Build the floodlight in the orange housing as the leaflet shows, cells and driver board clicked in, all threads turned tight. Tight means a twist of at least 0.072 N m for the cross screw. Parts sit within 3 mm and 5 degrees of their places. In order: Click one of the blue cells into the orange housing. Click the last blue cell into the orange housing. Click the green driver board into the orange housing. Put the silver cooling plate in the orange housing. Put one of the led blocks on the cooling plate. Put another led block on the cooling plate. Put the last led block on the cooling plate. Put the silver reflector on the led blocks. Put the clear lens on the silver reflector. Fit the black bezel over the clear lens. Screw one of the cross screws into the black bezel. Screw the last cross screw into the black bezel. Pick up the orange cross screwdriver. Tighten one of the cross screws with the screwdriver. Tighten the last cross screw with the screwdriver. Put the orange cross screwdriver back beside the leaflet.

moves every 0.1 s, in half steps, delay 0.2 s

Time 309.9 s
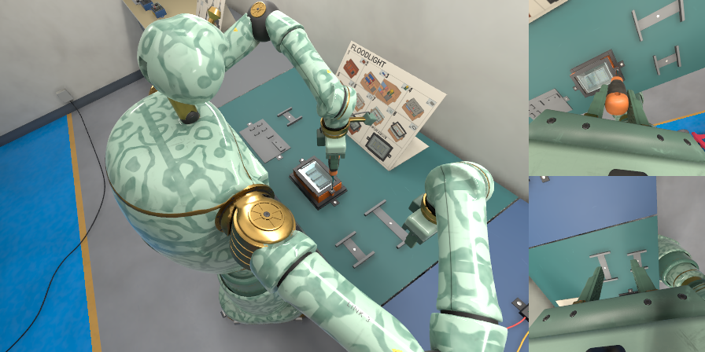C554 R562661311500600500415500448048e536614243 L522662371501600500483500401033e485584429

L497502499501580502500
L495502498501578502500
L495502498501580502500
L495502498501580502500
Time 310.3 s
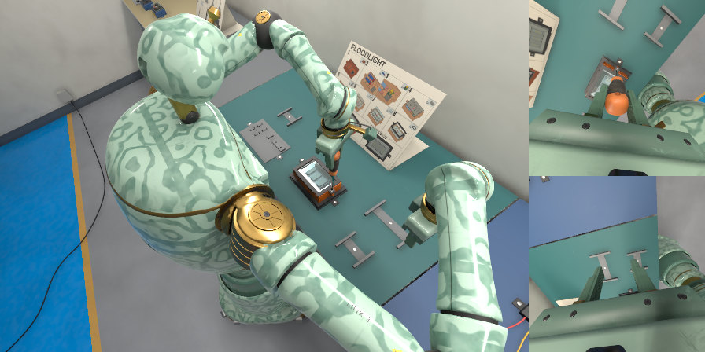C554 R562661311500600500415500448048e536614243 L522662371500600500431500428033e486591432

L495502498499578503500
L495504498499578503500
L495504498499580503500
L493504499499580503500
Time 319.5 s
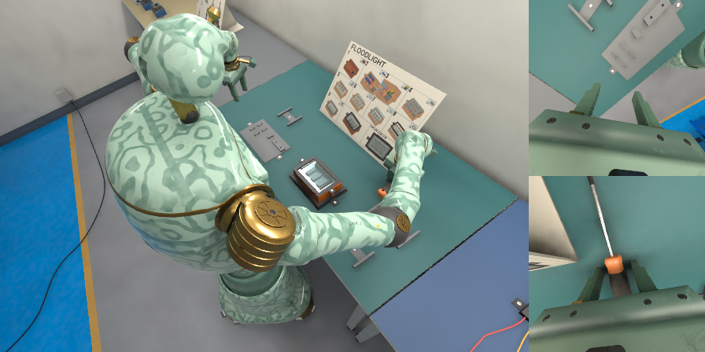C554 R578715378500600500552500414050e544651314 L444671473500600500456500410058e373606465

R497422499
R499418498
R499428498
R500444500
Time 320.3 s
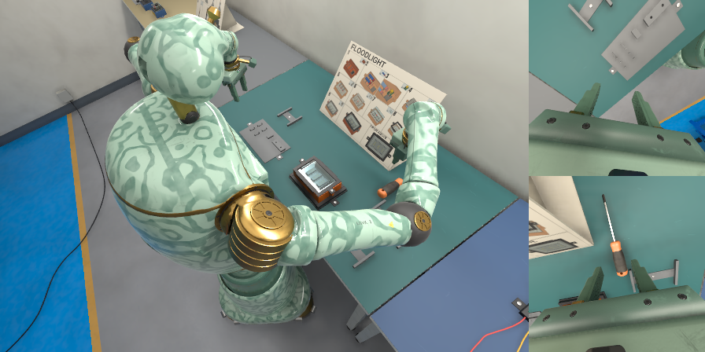C554 R578688378500600501552500414050e550641311 L444671473500600500456500410058e373606465

hold
hold
hold
hold
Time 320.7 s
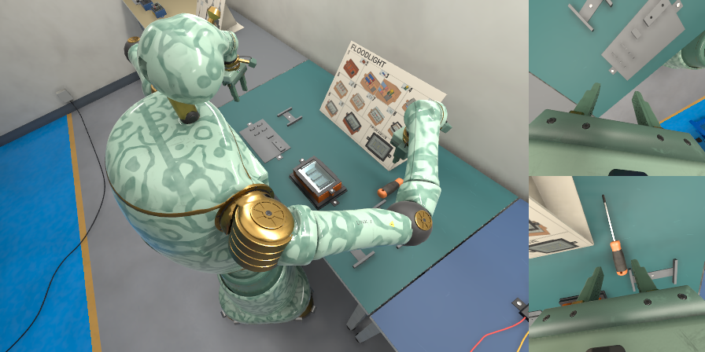C554 R578688378500600500552500414050e550640311 L444671473500600500456500410058e373606465

hold
hold
hold
hold
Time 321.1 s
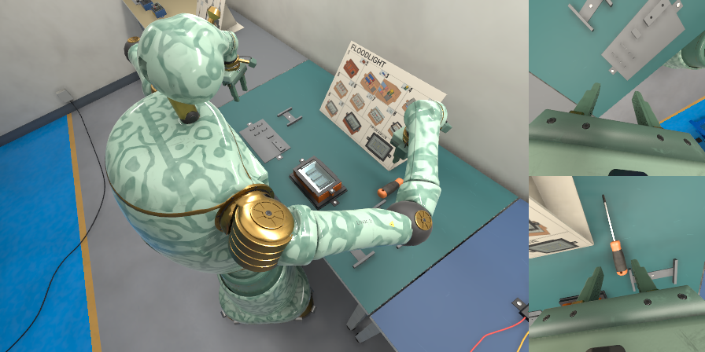C554 R578688378500600500552500414050e550640311 L444671473500600500456500410058e373606465

done
